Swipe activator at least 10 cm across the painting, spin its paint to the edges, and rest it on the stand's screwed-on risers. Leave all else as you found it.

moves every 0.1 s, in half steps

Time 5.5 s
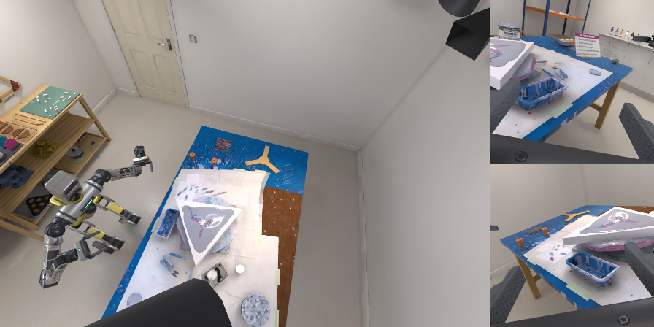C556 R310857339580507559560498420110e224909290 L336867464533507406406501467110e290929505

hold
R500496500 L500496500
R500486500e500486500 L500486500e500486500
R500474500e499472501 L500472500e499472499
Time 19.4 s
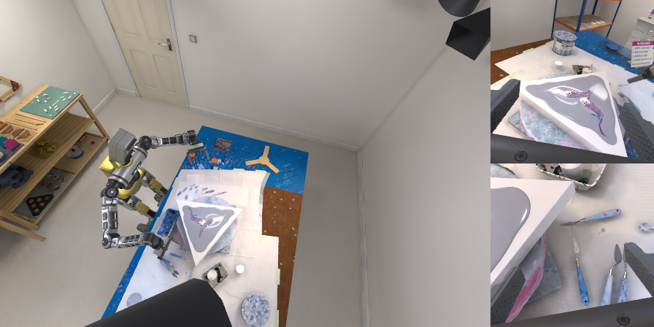C556 R414881327554582482469500405110e318865340 L446822463536530411407500462110e399863546

hold
hold
hold
hold
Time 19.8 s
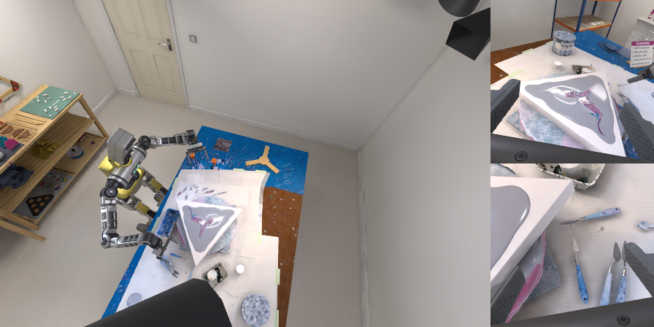C556 R413881327554582482469500405110e317865340 L445821464536529411407500462110e398863546

hold
R483536506500500500479
R466572513500498500460
R459586514500498500472
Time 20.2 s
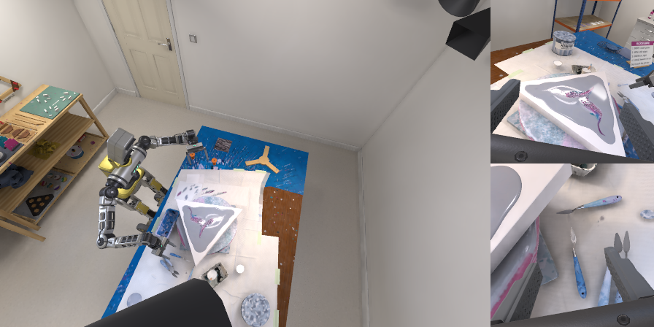C556 R408891329555582483470500405068e311866340 L445821463536529411407500462110e398863546

R462584514500498500476
R461584516
R462578514
R478548509
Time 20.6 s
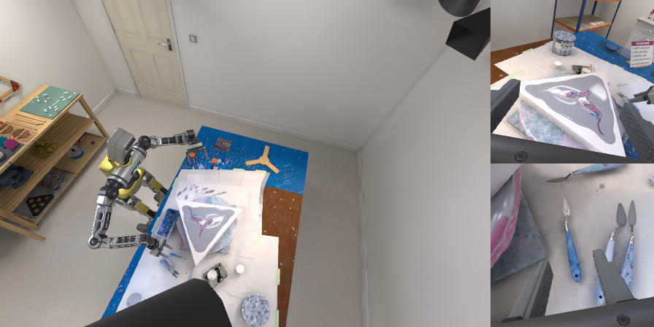C556 R400908332555582483470500405046e299866339 L445821463536529411407500462110e398863546

hold
R500500500
hold
R501506499500498500494
R508534500
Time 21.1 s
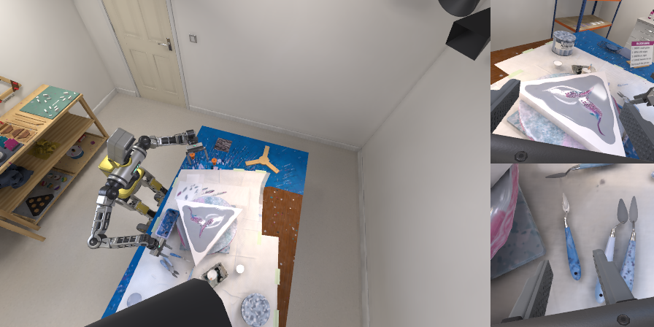C556 R400909332555582483471500404041e298867339 L445821464536529411407500462110e398863546

R517564502500500500495
R518572501500500500500
R514566500
R507554501
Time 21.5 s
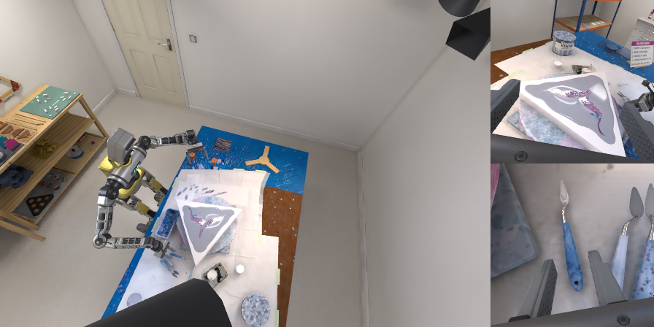C556 R404923332555582484471500404036e301874342 L445821463536529411407500462110e398863546

R501540501
R500522500
R500506500
hold
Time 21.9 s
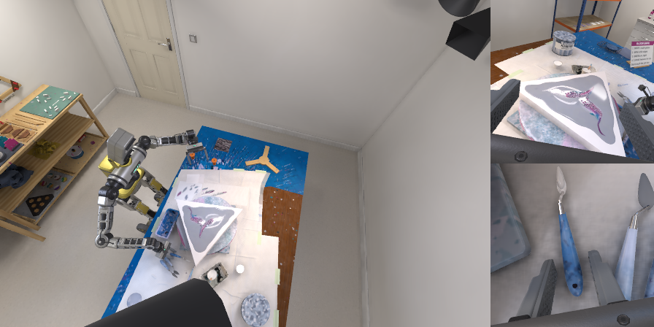C556 R404929332555582483471500404036e302877344 L445821463536529411407500462110e398863546

R500498500500500500477
hold
hold
hold
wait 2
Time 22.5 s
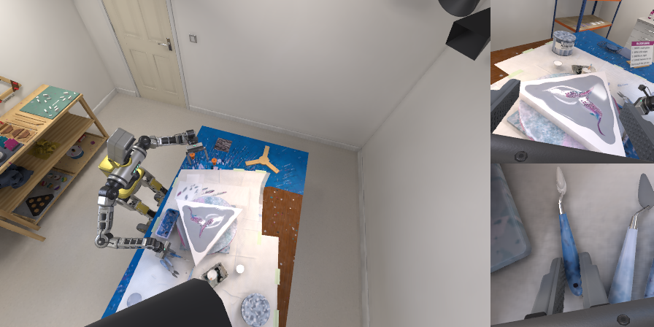C556 R404929332555582483471500404017e302877344 L445821463536529411407500462110e398863546

R500488500
R500470500
R500444500
R500422500
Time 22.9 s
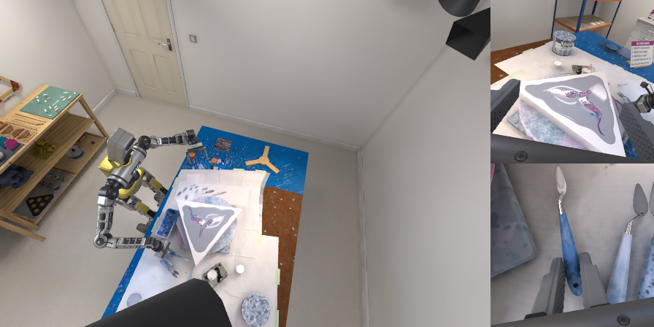C556 R404922332555582483471500404017e301874342 L445821463536529411407500462110e398863546

R500404500
R500396500
R500396500
R503396503500498500500
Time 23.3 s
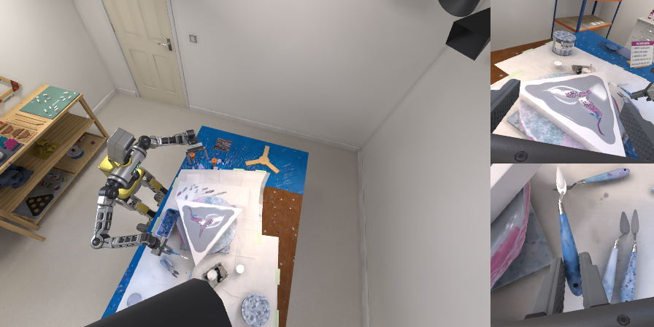C556 R404900332555582483471500404017e302867339 L445821463536529411407500462110e398863546

R512400511501496501500
R522410523502492504500
R543438545499484507500
R562466566500478508500
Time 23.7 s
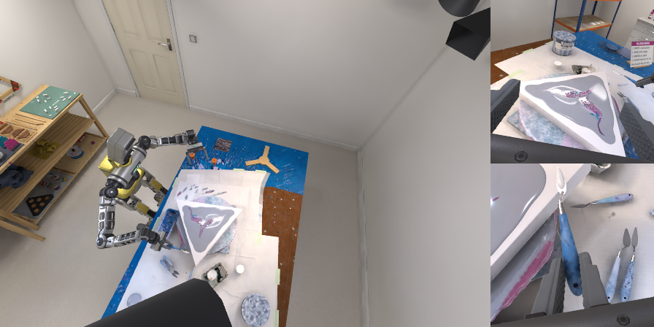C556 R409881338553584487478499402017e314865340 L445821463536529412407500462110e398863546

R571484577502476510500
R572492578500476511500
R572498578499478510500
R572504578500478508500
